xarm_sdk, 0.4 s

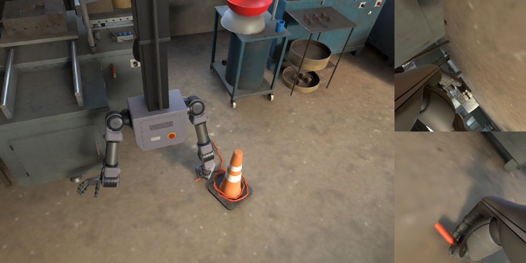R 103 -320 28, -10 -10 -99, 90 41 -13, 9, tips 15 30 126, 21 55 127, 5 53 127, -11 49 123, -28 48 109. L 32 486 257, -82 55 -15, -57 -80 19, 96, tips 15 12 123, 26 -105 124, 5 -106 125, -16 -106 122, -40 -102 103. Base. Camera -1182 218 2003, 64 -25 -72, -32 -95 4
right.set_servo_cartesian([102.8, -320.2, 27.7, -172.5, 3.1, 114.9])
right.set_gripper_position(78)
right.move_thumb(15.2, 30.0, 126.2)
right.move_index(21.1, 55.2, 127.0)
right.move_middle(5.0, 52.5, 127.0)
right.move_ring(-10.9, 49.3, 122.6)
right.move_little(-28.3, 48.1, 108.8)
left.set_servo_cartesian([32.2, 485.7, 256.8, 128.1, 76.1, -86.9])
left.set_gripper_position(850)
left.move_thumb(15.0, 12.0, 123.1)
left.move_index(25.9, -105.4, 124.4)
left.move_middle(5.0, -106.2, 125.3)
left.move_ring(-16.1, -106.3, 121.7)
left.move_little(-39.7, -102.0, 103.2)
base.move(0.0, 0.0, 0.0)

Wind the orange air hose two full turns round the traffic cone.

right.set_servo_cartesian([75.3, -313.6, 47.4, -170.5, 3.0, 119.3])
right.set_gripper_position(0)
right.move_thumb(17.3, 60.3, 115.4)
right.move_index(20.2, 39.1, 121.0)
right.move_middle(5.0, 43.4, 122.1)
right.move_ring(-11.0, 44.9, 120.8)
right.move_little(-28.5, 47.9, 108.8)
left.set_servo_cartesian([32.7, 486.0, 256.9, 128.2, 76.1, -86.7])
